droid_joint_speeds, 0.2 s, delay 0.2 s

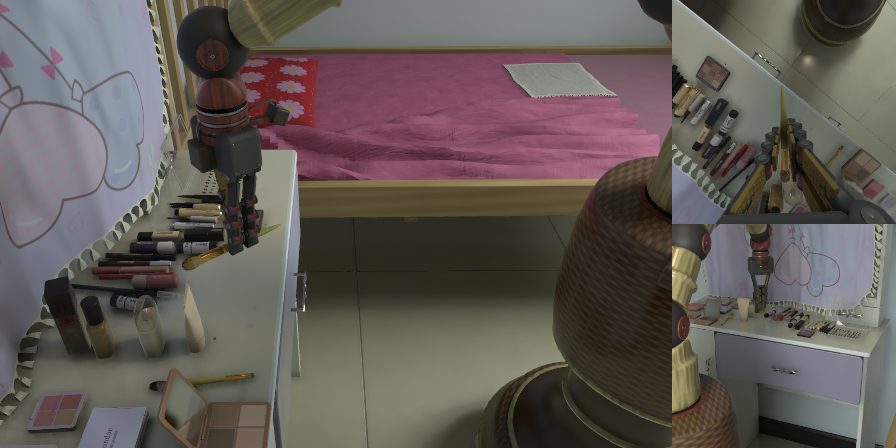R joints -53 44 4 71 0 60 -33, 478 589 110, 0 0 -100, -100 8 0, 11. Torso joints 102. Camera -74 952 607, 56 -58 -59, -72 -70 0

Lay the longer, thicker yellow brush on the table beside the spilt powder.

[0.06, 0.09, 0.11, 0.03, 0.01, -0.25, -0.19, 0.95, 0.000]
